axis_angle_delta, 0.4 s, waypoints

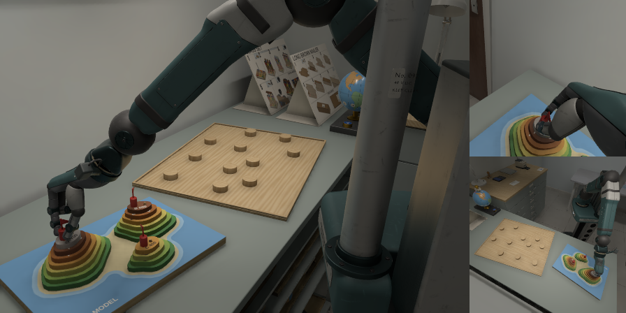R 64 666 110, -28 14 -95, 42 91 2, 4, tips 16 31 124, 16 56 126, 7 45 62. Base. Camera -528 307 541, 91 7 -40, 9 -100 3

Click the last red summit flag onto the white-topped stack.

position: 0.0 0.0 -0.1; rotation: 0.20 -0.70 -0.69 0.1; gripper: 1.2; thumb: 0.0 -0.6 0.0; index: -0.1 0.8 0.0; middle: 0.0 0.0 0.1
base: 0.0 0.0 0.0
